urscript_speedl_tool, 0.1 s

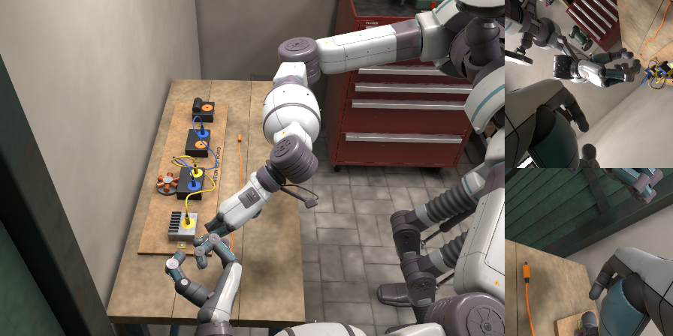R -67 862 696, -44 88 20, -68 -18 -71, 10, tips 24 36 134, 26 81 136, 9 54 93. L -120 698 531, -68 -25 69, -72 1 -70, 11, tips 24 -36 133, 26 -80 135, 9 -54 92. Base. Camera 972, 1 68 73, 100 -1 0

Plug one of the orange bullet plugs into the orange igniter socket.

speedl(in_tool([0.051, 0.012, 0.019, 0.20, 0.39, 0.55]), a=5) # right
rq_move(232) # right
set_thumb([0.000, 0.000, 0.000]) # right
set_index([0.000, 0.000, 0.000]) # right
set_middle([0.000, 0.000, 0.000]) # right
speedl(in_tool([0.000, 0.000, 0.000, 0.00, 0.00, 0.00]), a=5) # left
rq_move(231) # left
set_thumb([0.000, 0.000, 0.000]) # left
set_index([0.000, 0.000, 0.000]) # left
set_middle([0.000, 0.000, 0.000]) # left
set_base([0.000, 0.000, 0.00])
